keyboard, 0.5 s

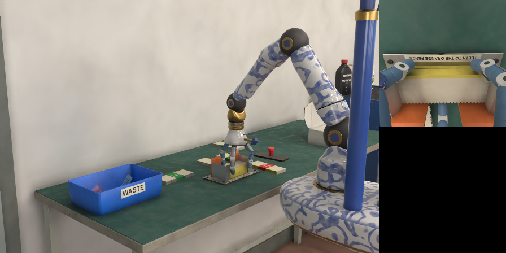R 174 524 1704, 0 100 0, -97 0 -26, 99, tips 0 -58 146, 50 28 146, -51 29 147. Base. Camera 1387, 0 21 98, 100 1 0

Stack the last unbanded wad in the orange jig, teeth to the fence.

> r9 z4 thumb 0 -2 0 index 2 2 0 middle -2 2 0
